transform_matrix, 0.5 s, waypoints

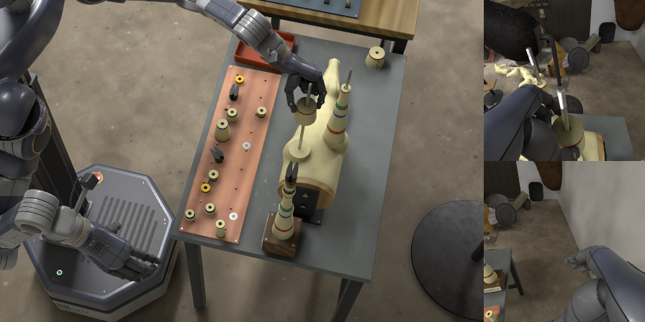R 351 -337 442, 25 43 -87, 87 -50 0, 96, tips 15 -12 123, 21 106 124, 4 106 125, -13 107 122, -28 104 102. L 624 119 394, 21 -46 -86, -90 -43 0, 28, tips 14 -16 124, 15 -74 125, 7 -45 63, -10 -43 56, -22 -42 50. Base. Camera 685 -826 1847, -11 46 -88, 97 25 1
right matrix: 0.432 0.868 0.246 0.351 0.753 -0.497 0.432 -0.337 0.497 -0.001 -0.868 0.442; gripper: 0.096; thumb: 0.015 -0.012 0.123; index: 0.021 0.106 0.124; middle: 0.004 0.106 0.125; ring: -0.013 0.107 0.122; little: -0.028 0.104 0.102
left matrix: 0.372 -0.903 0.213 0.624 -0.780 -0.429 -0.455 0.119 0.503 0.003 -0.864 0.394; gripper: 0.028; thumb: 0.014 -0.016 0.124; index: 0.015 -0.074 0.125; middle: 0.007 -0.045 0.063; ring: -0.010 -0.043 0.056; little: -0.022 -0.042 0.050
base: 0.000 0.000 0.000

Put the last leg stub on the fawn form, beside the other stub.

right matrix: 0.432 0.867 0.246 0.351 0.753 -0.497 0.432 -0.337 0.497 -0.001 -0.868 0.442
left matrix: 0.373 -0.903 0.214 0.624 -0.780 -0.430 -0.454 0.119 0.502 0.002 -0.865 0.285; gripper: 0.013; thumb: 0.015 -0.031 0.121; index: 0.017 -0.059 0.123; little: -0.021 -0.041 0.051
